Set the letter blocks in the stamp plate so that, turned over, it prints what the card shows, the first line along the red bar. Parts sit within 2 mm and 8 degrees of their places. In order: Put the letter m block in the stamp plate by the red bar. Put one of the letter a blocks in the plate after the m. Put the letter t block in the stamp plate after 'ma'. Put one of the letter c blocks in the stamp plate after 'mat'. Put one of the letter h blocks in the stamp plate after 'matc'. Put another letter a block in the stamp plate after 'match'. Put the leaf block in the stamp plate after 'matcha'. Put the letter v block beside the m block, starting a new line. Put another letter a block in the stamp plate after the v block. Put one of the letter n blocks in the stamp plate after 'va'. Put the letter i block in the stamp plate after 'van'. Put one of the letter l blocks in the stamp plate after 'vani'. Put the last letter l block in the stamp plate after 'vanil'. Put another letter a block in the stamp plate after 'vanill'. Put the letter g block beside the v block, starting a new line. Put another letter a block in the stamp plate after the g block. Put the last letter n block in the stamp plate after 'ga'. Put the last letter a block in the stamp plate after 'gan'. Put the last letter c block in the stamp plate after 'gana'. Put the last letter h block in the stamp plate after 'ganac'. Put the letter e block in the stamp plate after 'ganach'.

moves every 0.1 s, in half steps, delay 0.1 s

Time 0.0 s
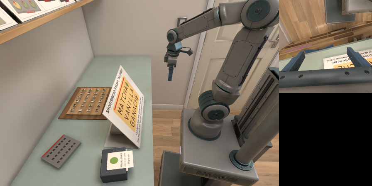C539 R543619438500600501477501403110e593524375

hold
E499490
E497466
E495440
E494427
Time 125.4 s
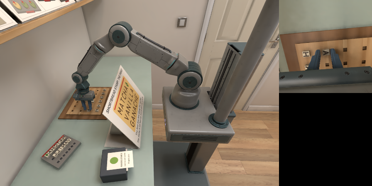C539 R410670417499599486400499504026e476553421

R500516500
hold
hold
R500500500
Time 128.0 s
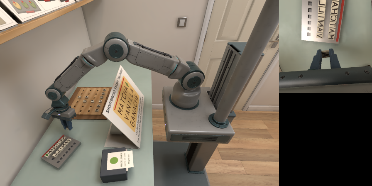C539 R394660365495599486404499527019e473559388

R473508399500514500500
R473510401500512502500
R475514413500512502500
R478516427500512500500
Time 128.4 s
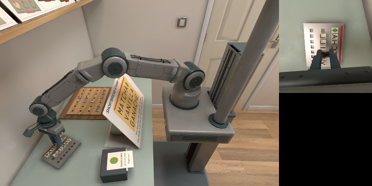C539 R389662344494599487407499537019e471571375

R483518451500510500500
R490518470
R495512486498502502500
hold
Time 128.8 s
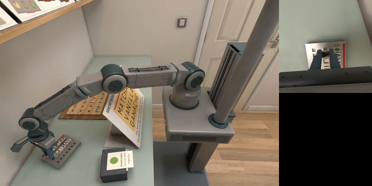C539 R386665336493599487409499541019e470581371

hold
hold
R500508500
R502518502
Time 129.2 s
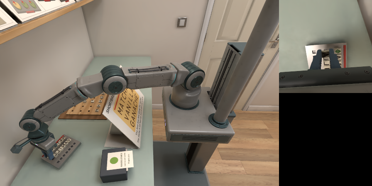C539 R386666336493599487409499541019e470581371

R502522502
R502520502
R500518502
R500518502
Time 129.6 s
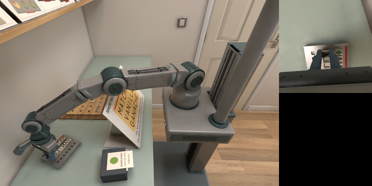C539 R387670336493599487409499541019e470583371

R500512500
hold
hold
R500502500500500498514
